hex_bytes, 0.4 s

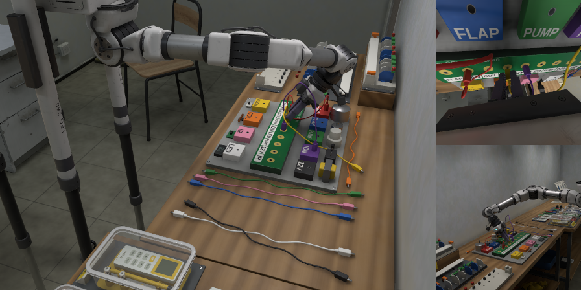R 223 617 1104, -58 82 2, -7 -2 -100, 11. Base. Camera 677, 0 55 83, 100 0 0

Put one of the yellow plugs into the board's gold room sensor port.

8637F7898800800800FFF800800800
